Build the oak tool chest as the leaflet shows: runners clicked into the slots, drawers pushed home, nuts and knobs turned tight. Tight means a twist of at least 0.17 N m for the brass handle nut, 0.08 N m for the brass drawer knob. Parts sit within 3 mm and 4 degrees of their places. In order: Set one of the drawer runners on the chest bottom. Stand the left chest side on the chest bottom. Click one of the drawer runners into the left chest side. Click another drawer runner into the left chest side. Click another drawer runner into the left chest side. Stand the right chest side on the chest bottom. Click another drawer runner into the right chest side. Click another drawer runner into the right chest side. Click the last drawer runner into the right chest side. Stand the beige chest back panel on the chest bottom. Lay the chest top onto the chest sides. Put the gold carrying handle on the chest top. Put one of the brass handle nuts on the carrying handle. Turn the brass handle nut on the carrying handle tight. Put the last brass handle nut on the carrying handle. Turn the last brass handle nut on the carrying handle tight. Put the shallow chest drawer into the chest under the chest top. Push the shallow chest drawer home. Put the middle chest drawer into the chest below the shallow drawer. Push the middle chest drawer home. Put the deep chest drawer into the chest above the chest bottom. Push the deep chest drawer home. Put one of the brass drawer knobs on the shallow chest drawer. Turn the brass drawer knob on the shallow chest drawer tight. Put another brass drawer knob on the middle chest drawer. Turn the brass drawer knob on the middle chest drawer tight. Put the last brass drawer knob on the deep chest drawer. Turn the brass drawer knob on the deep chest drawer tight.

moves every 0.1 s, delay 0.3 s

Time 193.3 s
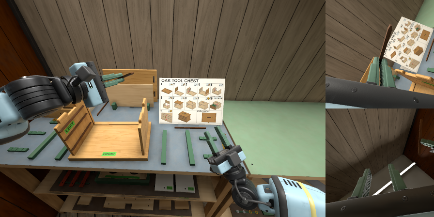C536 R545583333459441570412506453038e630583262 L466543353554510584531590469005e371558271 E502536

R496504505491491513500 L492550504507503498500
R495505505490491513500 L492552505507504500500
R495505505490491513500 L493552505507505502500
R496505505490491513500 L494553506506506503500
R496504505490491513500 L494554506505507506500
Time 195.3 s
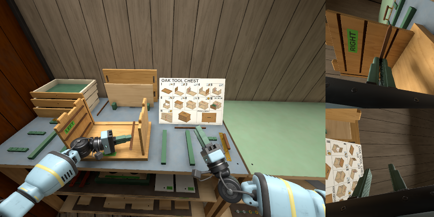C536 R536592343462460584488413453038e623588268 L461624359592511537490599496005e394606264 E502536

R497504504492496510500 L509509504502509507500
R496505505489496513500 L514512508502508507500
R495505505488496514500e496501504 L517510511501504504500
R494506504488496514500 L513507508
R494505504488496514500
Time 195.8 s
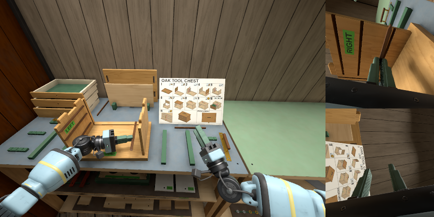C536 R536593344463463585496409458038e623588268 L463626360594515531485599498005e396605269 E502536

R494505504488497514500 L500500501500500500500
R493505503488498514500
R492505503488498514500
R492506503488498514500
R491506502489499514500
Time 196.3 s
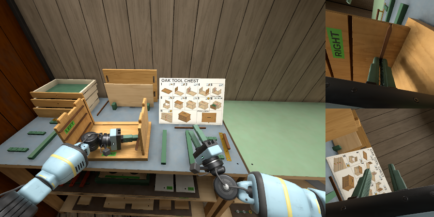C536 R533596346466473590523405481038e621590269 L468629363595518527482598500005e401604274 E502536

R490506502488500514500e491505505
R489505502488500514500e490505506
R488505501488501514500e488507506
R487507500488502514500e486509505
R486506499489502515500e484510505
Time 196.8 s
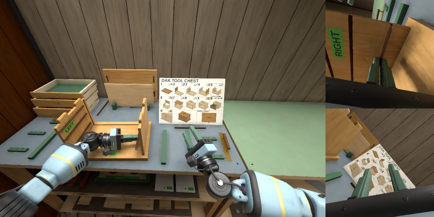C536 R528599347469486594548412503038e616594271 L468629363595518527482598500005e402604274 E502536

R484507498488503515500
R483508498488503514500
R481506497489504514500
R480507496489505514500
R477508495488505514500
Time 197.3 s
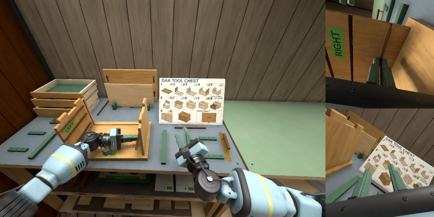C536 R520603347475500597570431518038e608599273 L468629363595518527482598500005e401604274 E502536

R475508494488506513500e468513504
R473508493489507513500e464513503
R471507492490507513500e460515501
R469509490489508513500e457516498
R467508489489508513500e453513496
